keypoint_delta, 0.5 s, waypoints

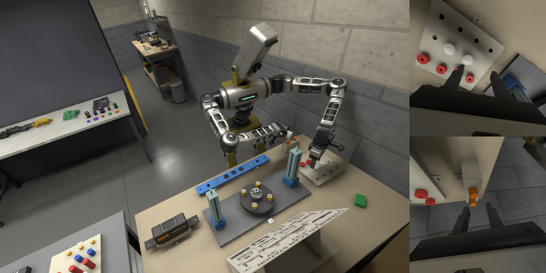R 398 805 922, 53 71 46, -65 -1 76, 37. L 467 821 706, 0 100 0, -71 0 -71, 60. Base. Camera 1685, -10 61 78, 99 16 0

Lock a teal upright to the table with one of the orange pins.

R500538499501499497501501497 L500500500 B500500500
